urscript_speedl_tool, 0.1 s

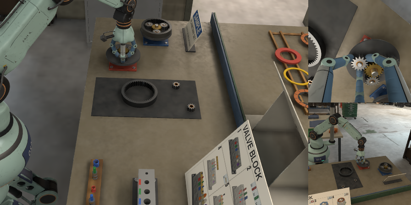R -65 968 1326, 0 100 -1, -2 1 100, 33, tips 0 -25 146, 21 12 146, -21 12 146. Base. Camera 1893, 5 68 73, 100 -7 0

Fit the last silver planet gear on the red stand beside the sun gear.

speedl(in_tool([0.000, 0.000, 0.009, 0.00, 0.00, 0.00]), a=5)
rq_move(222)
set_thumb([0.000, -0.078, 0.039])
set_index([0.084, 0.059, 0.055])
set_middle([-0.097, 0.055, 0.069])
set_base([0.000, 0.000, 0.00])
